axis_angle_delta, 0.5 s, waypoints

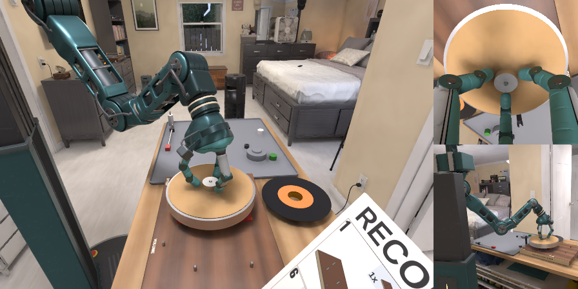R 305 -461 112, 1 0 -100, -9 100 0, 44, tips 0 -30 153, 27 15 152, -26 15 152. Base. Camera 115 -830 423, 43 77 -47, 87 -49 -1

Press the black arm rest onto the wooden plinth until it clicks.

position: 0.0 -0.1 1.2; gripper: 4.6; thumb: 0.0 -0.1 0.0; index: 0.1 0.1 0.0; middle: -0.1 0.1 0.0
base: 0.0 0.0 0.0
